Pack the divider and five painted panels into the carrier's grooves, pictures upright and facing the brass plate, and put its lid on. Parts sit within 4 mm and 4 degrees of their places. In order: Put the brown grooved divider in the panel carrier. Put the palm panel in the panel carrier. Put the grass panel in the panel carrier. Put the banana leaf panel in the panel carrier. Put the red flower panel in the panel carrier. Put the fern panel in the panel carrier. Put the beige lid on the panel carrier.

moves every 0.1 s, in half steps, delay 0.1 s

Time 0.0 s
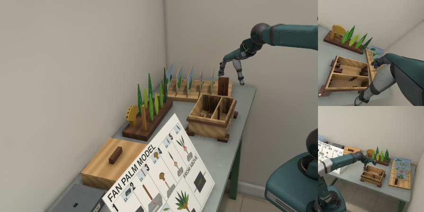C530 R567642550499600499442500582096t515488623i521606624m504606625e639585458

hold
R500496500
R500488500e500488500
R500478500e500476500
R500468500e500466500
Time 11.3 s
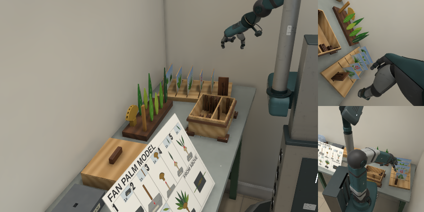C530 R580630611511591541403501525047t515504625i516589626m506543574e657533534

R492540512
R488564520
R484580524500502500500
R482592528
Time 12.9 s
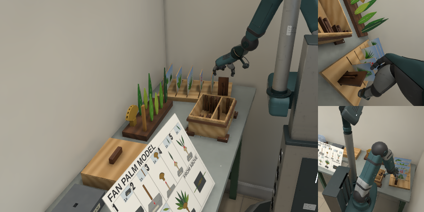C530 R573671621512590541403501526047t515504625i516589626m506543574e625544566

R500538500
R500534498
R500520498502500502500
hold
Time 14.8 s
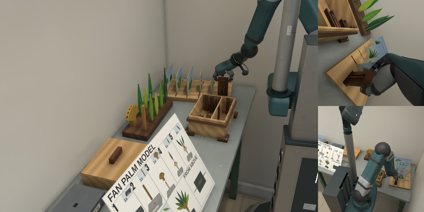C530 R573678621511590542403500526032t515514625i515578626m506543574e620548571

Rt500511498i501490498m500500497
Rt501518497i502486497
Rm500500497
Rt501517497i502484497m500500497
Rt501517498m500500497
Rm500500497
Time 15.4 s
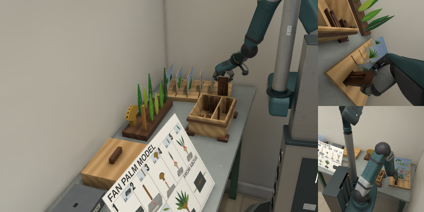C530 R573678621511590542403500526030t515515624i516577625m506543569e620548571

Rm500500497
R500498500
R500486500m500500497
R500472500
R502460498m500500497
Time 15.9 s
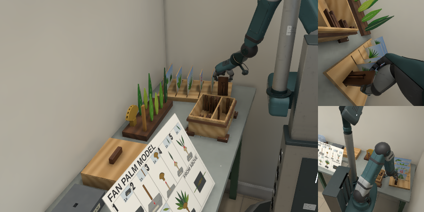C530 R573676621511590542403500526030t515515624i516577625m506543566e622546569

R502450498
R500436500
R500422500m500501499
R500420500
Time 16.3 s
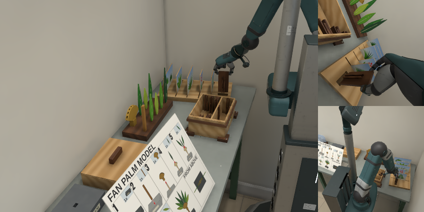C530 R573664621511590542403500526030t515515624i516577625m506543564e631540560

R502426500
R506448496
R510474492
R508490494
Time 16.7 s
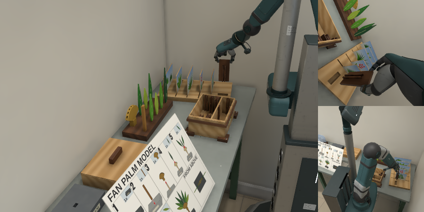C530 R574651620511590542403500526030t515515624i516577625m506544563e638536553

hold
hold
hold
B497500500
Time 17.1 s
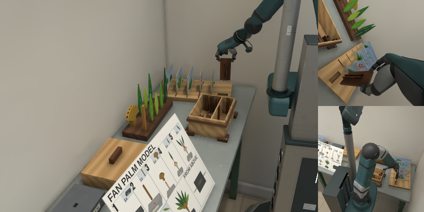C530 R574650620511590542403500526030t515515624i516577625m506544563e639535552

B489500500
B477500501
B464500502
R500498494 B453500502
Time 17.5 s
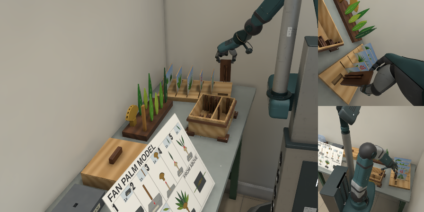C530 R573650611511590541404500526030t515515624i516577625m506544563e637535543

B446500502
B440500502
B436500501
B435500500
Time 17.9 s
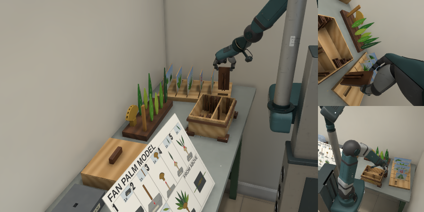C530 R567650590511590542403500526030t515515624i516577625m506544563e633535525

B438500500
B442500500
B450500500
B458500500
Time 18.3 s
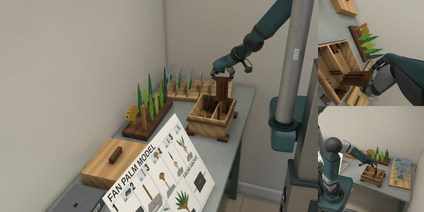C530 R560650562511590542404500526030t515515624i516577625m506544563e625535494

B469500500
B481500500
hold
hold
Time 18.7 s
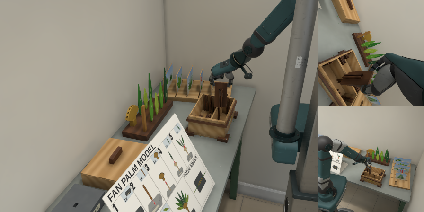C530 R557650552511590542403500526030t515515624i516577625m506544563e622535485

hold
hold
hold
R500500500
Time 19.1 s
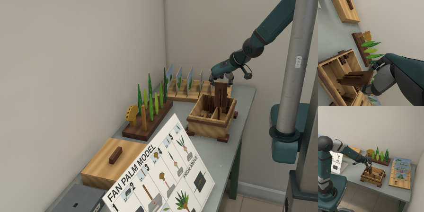C530 R557650553511590542403500526030t515515624i516577625m506544563e622535485

hold
hold
hold
R510500506502504504500
R522500512504510510500
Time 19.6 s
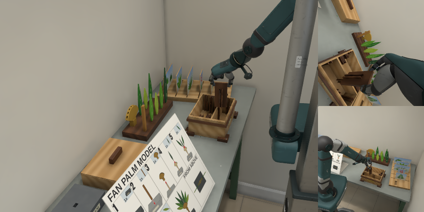C530 R558650553511590542404500526030t515515624i516577625m506544563e622535485

R532498517506516514500
R538500521508518516500
R532508519506514514500
R522514514504510508500
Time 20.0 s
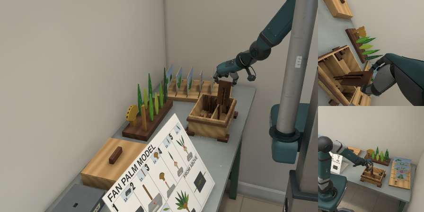C530 R563650557507589544407489536030t515515624i516577625m506544563e624535485

R510512506
R504504502
R502500502502500500500
hold
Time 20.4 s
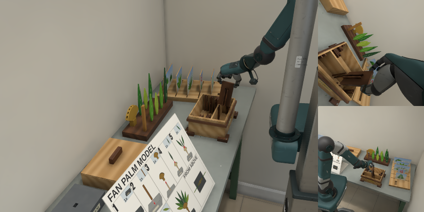C530 R566652558506589546409485539030t515515624i516577625m506544563e623536487

hold
R500504500
R500508500
R500508500
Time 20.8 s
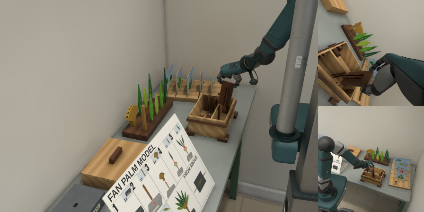C530 R566653558505588546409485539030t515515624i516577625m506544563e623536488

R500508498
R504504498
R508502496
R506504498
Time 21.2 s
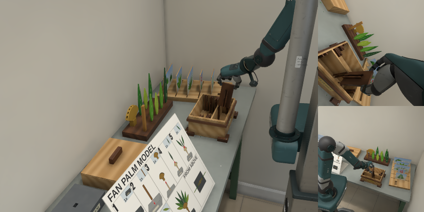C530 R566654558506588546409485539030t515515624i516577625m506544563e622536489

R500506500
R496510502498498496500
R494510504496498494500
R496508504
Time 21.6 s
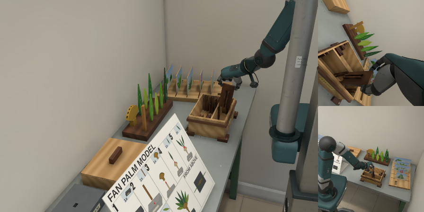C530 R567655558506589546409486539030t515516624i516577625m506544563e621537490

R498502502498500498500
hold
hold
R496506502498498496500
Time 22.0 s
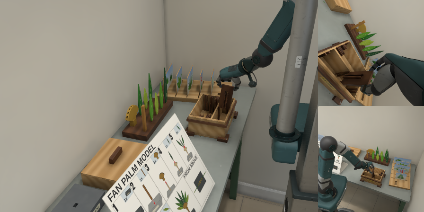C530 R566656559508589544408489539030t515516624i516577625m506544563e620537491

R492516506494496492500
R492534506494496492500
R494550504496498494500
R498560502498498496500
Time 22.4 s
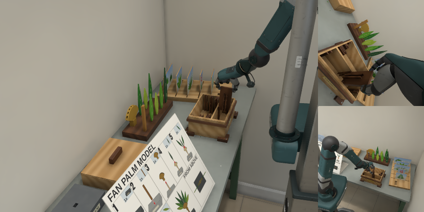C530 R565660560511590542407494537030t515516624i516577625m506544563e618539494

R498562502498498496500
R498556500
R498546500
R500526500
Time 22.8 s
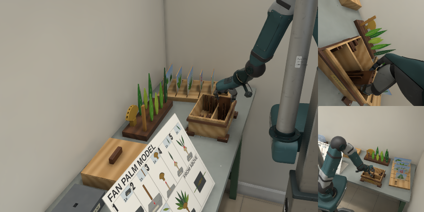C530 R564674560513591540407497536030t515516624i516578625m506544563e608546505

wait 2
Rt500512498i501487498m500501500
Rt500504500i500496500m500501500
Rt500499500i500501500m500499500
Rt500497500i500503500m500499500
Rt500495500i500505500
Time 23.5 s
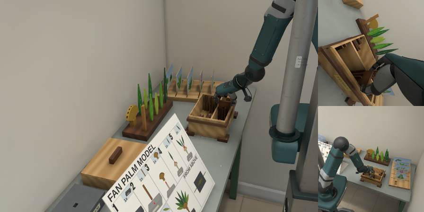C530 R564676560513590541407497536032t516515625i516579625m506544563e608546505

Rt499493500i500506500m500499505
Rt499495500m500499507
Ri499501500m500499507
R500498500m500500506
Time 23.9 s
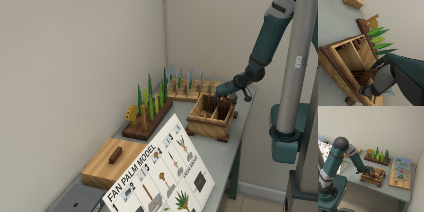C530 R564676560513590541407497536040t516509625i516585625m506543568e608546505

R500486500t500501500m500501505
R500474500t500501500
R500462498
R500456500
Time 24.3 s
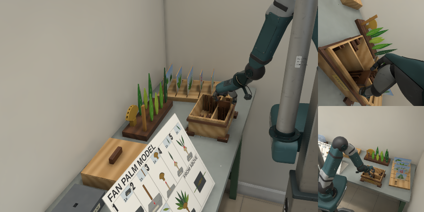C530 R564673560513590541407497536040t515509624i515584625m506543573e609545503

R500460500500500498500
R500470500
R500484500
R500494500500500500500
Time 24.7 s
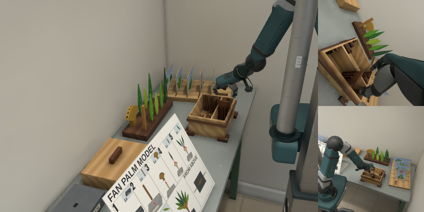C530 R564665560513590541407497536039t515509625i515584625m506544574e614541497

hold
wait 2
Rt500498500i501503500m500500504
Rt500491501i503510501m499501521
Rt500484500i505517500m498522542
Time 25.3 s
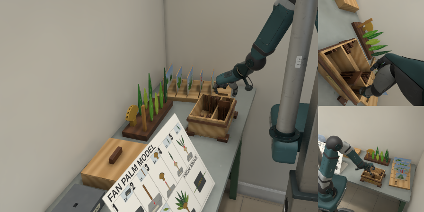C530 R564664560513590541407497536041t515509625i515586626m506543576e615540497

Rt500481499i505518499m498555546
Rt500486498m499555531
Rm500539510
Rm500520500
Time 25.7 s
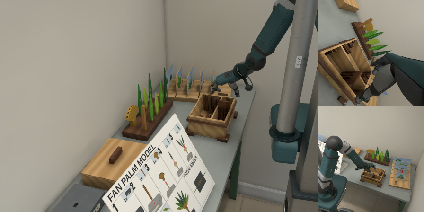C530 R564664560513590541407497536090t515491624i520604625m504586625e615540497

Ri501502499
hold
B507500500
B519500500
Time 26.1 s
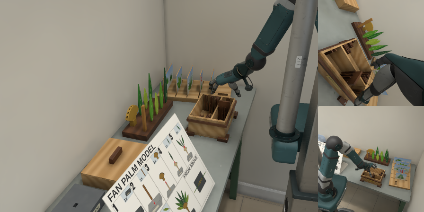C530 R564664560513590541407497536096t515488623i521602625m504606625e615540498

B532500499
B543500498
B552500498
B558500498
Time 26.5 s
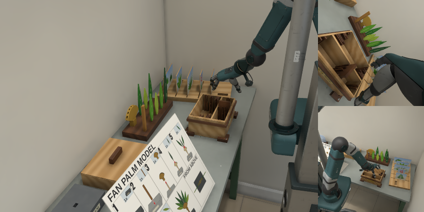C530 R568664575513590541407497536096t515488623i521602626m504606625e619540515

B562500497
B563500497
B561500498
B555500498
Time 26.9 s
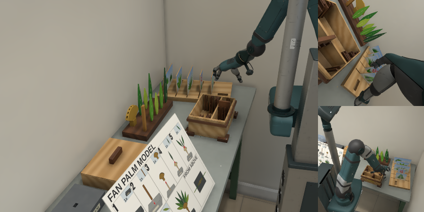C530 R574664598513590540407497536096t515488623i521602626m504606625e625540535

B547500498
B537500499
B525500499
B512500500
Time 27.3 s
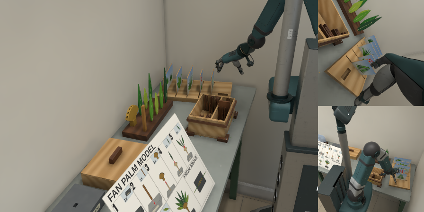C530 R581665620513591540407497537096t515488623i521602626m504606625e631540557

hold
hold
R502500500
hold
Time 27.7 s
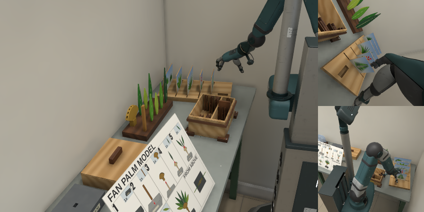C530 R581664621514590541407497537096t515488623i521602626m504606625e631540558

hold
hold
hold
hold
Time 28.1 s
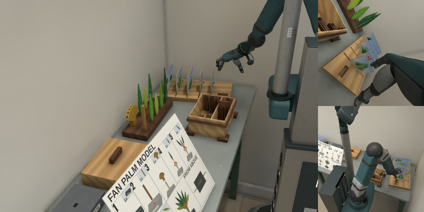C530 R581664621514590541407497537096t515488623i521602626m504606625e631540558

hold
hold
R482500506500498500500t500513502i500494500m500492500
R462500515500496502500t500517502i500491500m500488500
R440500523500494502500t500515501m500488500
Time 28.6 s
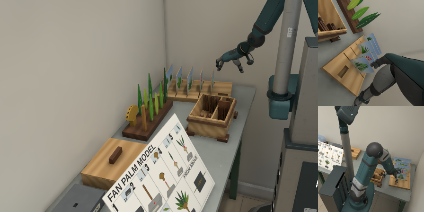C530 R579664622513590541407497536092t515493624i521599626m504602625e629541559

R420500529500494504500t500510500i500491499m500488500
R409500532500494504500t500510500i500490500m500488500
R405500532500492504500t500512500i500489500m500488500
R403500534500492504500t500511500i500488500m500488500
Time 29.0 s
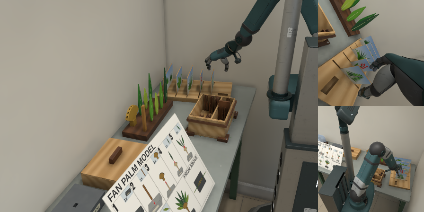C530 R564665628510591541405496532066t515507625i521588625m504589625e623545563

R403500534500494504500t500509500i500489500m500488500
R403500534500494506500t500509500i500488500m500488500
R401500532t500509500i500488500m500488500
R403500532500496504500t500510500i500494500m500494500
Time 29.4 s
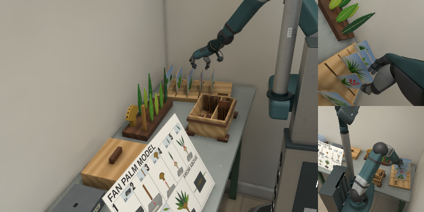C530 R541665637505591541404493528037t515520625i521572626m504572626e611556569

R403498532500496504500t500504500i500494500m500494500
R403498534502496506500t500505500
R403500534502496506500t500504499i500495499m500497499
R407500532t500501500i500499500m500499500
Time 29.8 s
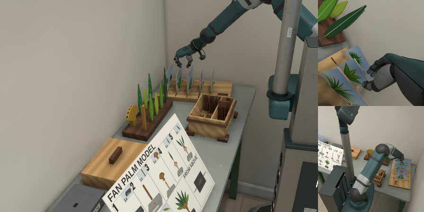C530 R520665645502591541404491525023t515527625i521565626m504565626e601567574

R414502529500498504500t500501500
R442510519
R470518508
R488514502
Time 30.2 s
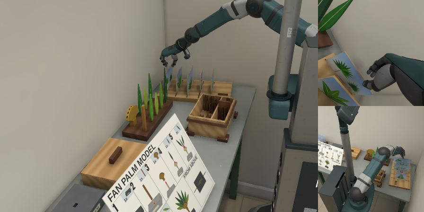C530 R505666650500592540403490524021t515529625i521564626m504565626e595577577

R496504500502500502500
hold
hold
hold
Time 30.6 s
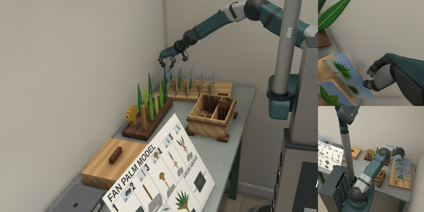C530 R504668650499591541403489523020t515529625i521564626m504565626e594579577

hold
R502500500
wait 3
R500510502
R500520502
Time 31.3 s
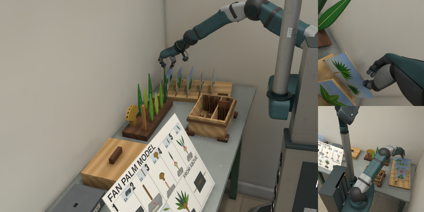C530 R504669650499591541403489523020t515529625i521564626m504565626e594580578

R500528502
R500528500
R502526500
R502522500
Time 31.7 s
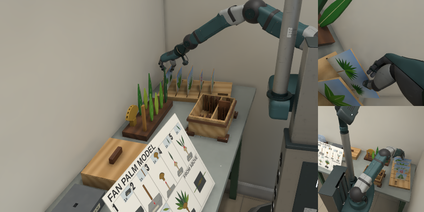C530 R504675651499591541403489523020t515529625i521564626m504565626e593583579

R500512500
R500504498
hold
Rt500506500i500494500m500494500
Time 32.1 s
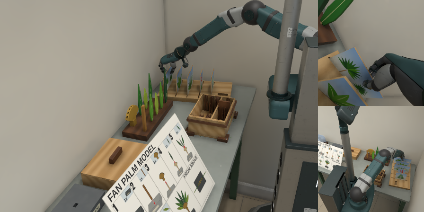C530 R504676650499591541403489523020t515529625i521564626m504565626e592584579

hold
Rt500506500i500493500m500494500
Rt500506499i500493499m500494499
Rt500506500i500493500m500494500
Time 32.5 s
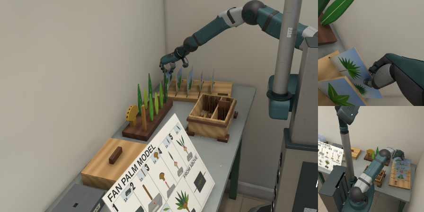C530 R504676650499591541403489523008t516535625i521558626m504559626e592584579

Ri500494500m500494500
Rt500501500m500495500
Rt500504498i500497498m500499499
Rt500506497i500497498
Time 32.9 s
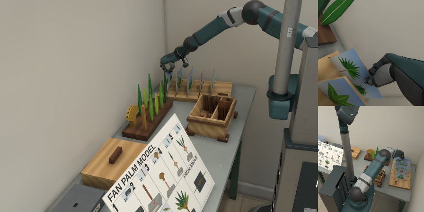C530 R504676650499591541403489523001t515537625i521553626m504553626e592584579

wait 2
Rt500504499
hold
R500496500
R500482500
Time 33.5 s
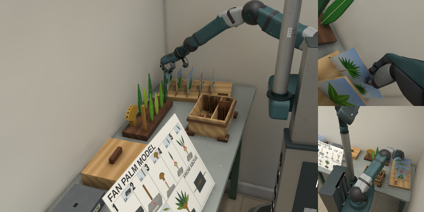C530 R504676650499591541403489523001t515538624i521554626m504555625e592584579

R500462500
R500444500
R500428500
R502408500
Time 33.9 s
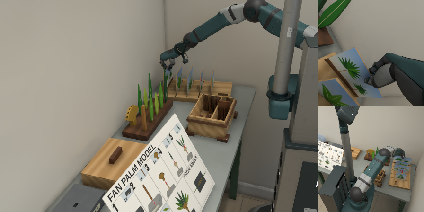C530 R504667651499591541403489523001t515538624i521554625m504555625e594578577

R504394498
R514392494
R530402488498502500500
R560440475498504500500
